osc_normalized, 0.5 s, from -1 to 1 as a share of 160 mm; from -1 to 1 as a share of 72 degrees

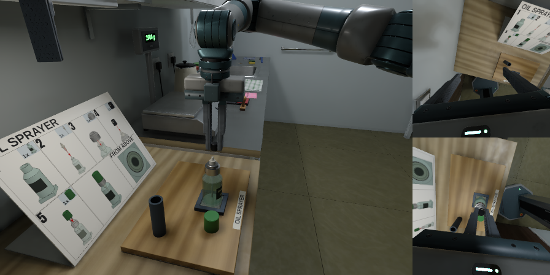R 463 -307 204, -1 0 -100, -93 36 1, 17. L 691 -16 452, 0 0 -100, 0 -100 0, 128. Camera 567 211 481, -14 -89 -44, -99 16 0

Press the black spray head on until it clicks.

[0.006, 0.008, -0.037, 0.000, 0.000, 0.000, 1.00, -0.001, -0.002, 0.001, 0.000, 0.000, 0.000, -1.00]
